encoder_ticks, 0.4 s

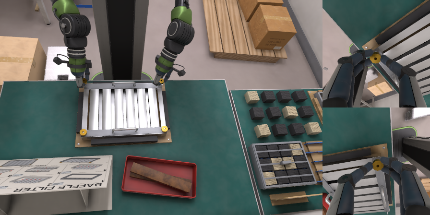R joints -32 -34 108 -33 -45 -126, 266 -154 78, 0 0 -100, -100 8 0, 15, tips 0 -15 145, 12 17 146, -12 17 146. L joints -6 -35 109 31 -43 129, 265 163 80, 0 1 -100, 77 -64 0, 15, tips 0 17 145, 12 -15 147, -12 -15 147. Torso joints 829. Base. Camera 787 3 877, -44 16 -88, 9 99 14
1686,1657,3276,1673,1541,619,15,0,-15,145,12,17,146,-12,17,146,1979,1648,3284,2399,1558,3519,15,0,17,145,12,-15,147,-12,-15,147,829,0,0,2048

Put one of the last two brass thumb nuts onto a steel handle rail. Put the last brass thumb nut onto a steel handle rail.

1693,1660,3264,1680,1557,613,0,0,-5,141,12,8,143,-12,8,143,1948,1650,3269,2397,1584,3536,0,0,5,140,12,-5,143,-12,-5,143,829,0,0,2048
